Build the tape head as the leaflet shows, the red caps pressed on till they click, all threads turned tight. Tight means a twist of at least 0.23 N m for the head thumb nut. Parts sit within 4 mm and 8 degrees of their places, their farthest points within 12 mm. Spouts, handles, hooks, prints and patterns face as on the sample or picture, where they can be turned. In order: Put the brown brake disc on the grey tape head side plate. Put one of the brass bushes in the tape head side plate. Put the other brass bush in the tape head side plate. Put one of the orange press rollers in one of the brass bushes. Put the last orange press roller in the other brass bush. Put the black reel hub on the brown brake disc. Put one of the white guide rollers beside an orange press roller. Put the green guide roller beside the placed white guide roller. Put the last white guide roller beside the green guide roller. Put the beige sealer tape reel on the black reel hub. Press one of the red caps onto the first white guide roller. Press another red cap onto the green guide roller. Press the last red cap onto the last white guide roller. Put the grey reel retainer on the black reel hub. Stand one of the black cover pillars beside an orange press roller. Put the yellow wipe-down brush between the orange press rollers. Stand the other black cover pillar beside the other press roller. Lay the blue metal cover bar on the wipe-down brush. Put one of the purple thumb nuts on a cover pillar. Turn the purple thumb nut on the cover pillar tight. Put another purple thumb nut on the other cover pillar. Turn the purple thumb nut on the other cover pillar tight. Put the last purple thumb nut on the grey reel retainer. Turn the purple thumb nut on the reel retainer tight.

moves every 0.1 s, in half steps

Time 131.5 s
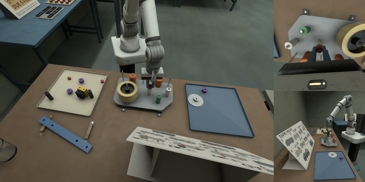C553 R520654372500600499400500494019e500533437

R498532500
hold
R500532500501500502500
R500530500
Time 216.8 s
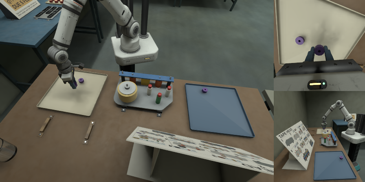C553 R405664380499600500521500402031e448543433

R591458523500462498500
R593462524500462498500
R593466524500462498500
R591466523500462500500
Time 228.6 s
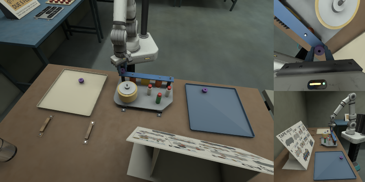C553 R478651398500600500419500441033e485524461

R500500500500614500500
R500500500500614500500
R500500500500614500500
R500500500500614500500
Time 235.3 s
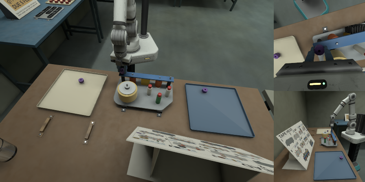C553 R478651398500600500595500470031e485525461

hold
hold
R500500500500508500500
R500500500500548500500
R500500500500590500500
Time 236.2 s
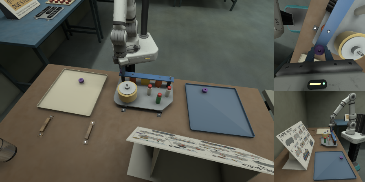C553 R478651398500600500531500405031e485525461

R500500500500614500500
R500500500500614500500
R500500500500614500500
R500500500500614500500
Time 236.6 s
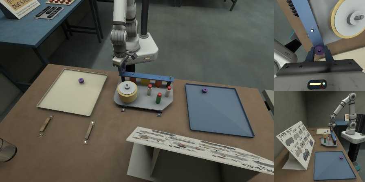C553 R478651398500600500459500409031e485525461

R500500500500614500500
R500500500500614500500
R500500500500614500500
R500500500500614500500
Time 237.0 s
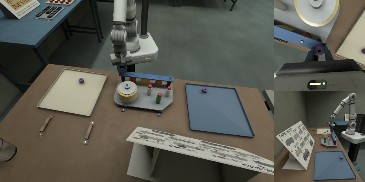C553 R478651398500600500402500479031e485525461

R500500500500614500500
R500500500500614500500
R500500500500614500500
R500500500500614500500
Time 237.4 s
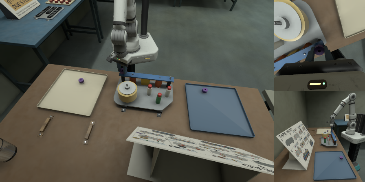C553 R478651398500600500413500549031e485525461

R500500500500614500500
R500500500500614500500
R500500500500614500500
R500500500500614500500
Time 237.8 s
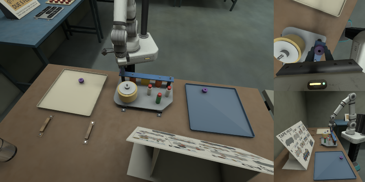C553 R478651398499600500488500599031e485525461

R500500500500614500500
R500500500500614500500
R500500500500614498500
R500500500500614498500
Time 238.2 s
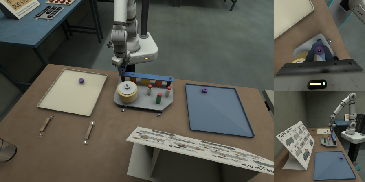C553 R478651398499600500566501575031e485525461

R500500500500616500500
R500500500500608500500
R500500500500568500500
hold
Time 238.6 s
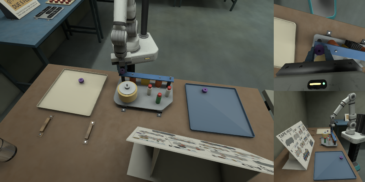C553 R478651398499600500599501517031e485525461

R500500500500504500500
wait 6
R500502500
hold
hold
R500502500500500500510
hold
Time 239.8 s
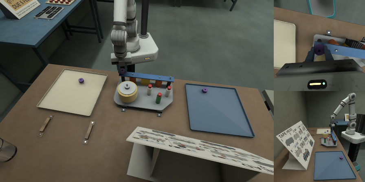C553 R478651398499600500599501513031e485525461

hold
hold
R500500502500478500500
R500498502500438500500
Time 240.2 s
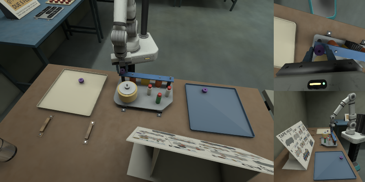C553 R478651399499600500597501524041e485525461

R500498500500408500500
R500500500500398500500
R500500500500396498500
R500500500500396498500
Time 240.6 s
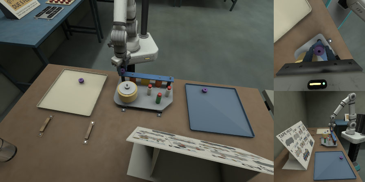C553 R478651399500600500563500578041e485525461

R500500500500396500500
R500500500500398500500
R500500500500398500500
R498500500500396500500
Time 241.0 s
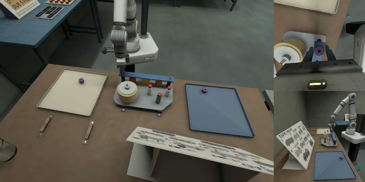C553 R478651398500600500483500598041e485525461

R500500500500396500500
R500498500500398500500
R500498500500398500500
R500500500500396500500
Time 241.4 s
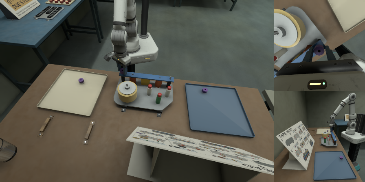C553 R478651398500600500426500567041e485525461

R500500500500396500500
R500500500500398500500
R500500500500420500500
R500500500500460500500
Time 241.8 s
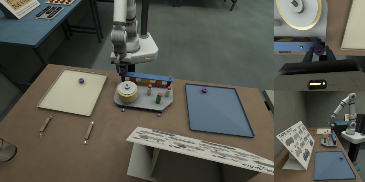C553 R478651398500600500400500500041e485525461

hold
hold
R500500500500500500486
hold
hold
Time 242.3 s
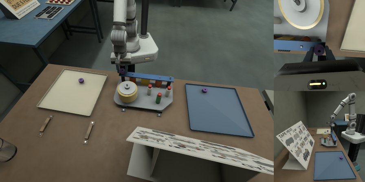C553 R478651398500600500400500499033e485525461

hold
hold
hold
R500500500500506500500
R500500500500538500500
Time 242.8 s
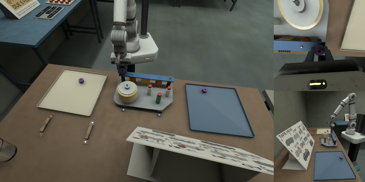C553 R478651398500600500400500500031e485525461

R500500500500574500500
R500500500500590500500
R500500500500594500500
R500500500500594500500
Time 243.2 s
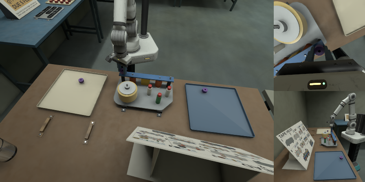C553 R478651398500600500423500564031e485525461

R500500500500594500500
R500500500500594500500
R500500500500594500500
R498500500500594500500
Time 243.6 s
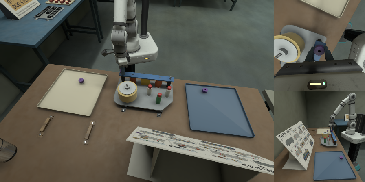C553 R478651398500600500481500598031e485525461

R498500500500588500500
R498500500500556500500
R500500500500522500500
hold
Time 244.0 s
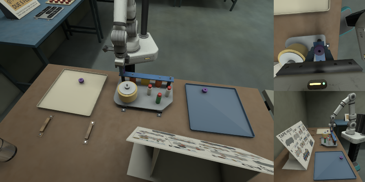C553 R478651398500600500514500599031e485525461

hold
R500500500500532500500
R500500500500566500500
R500500502500580500500
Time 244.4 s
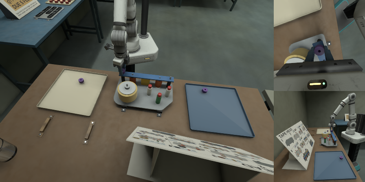C553 R478651398500600500537500593031e485525461

R500500502500576500500
R500500502500548500500
R500500502500518500500
hold
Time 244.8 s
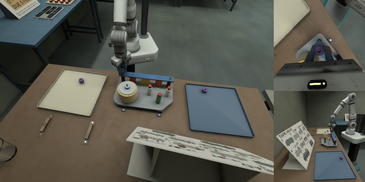C553 R478651398500600500568500573031e485525461

hold
R500500502500532500500
R500500502500566500500
R500500502500580500500
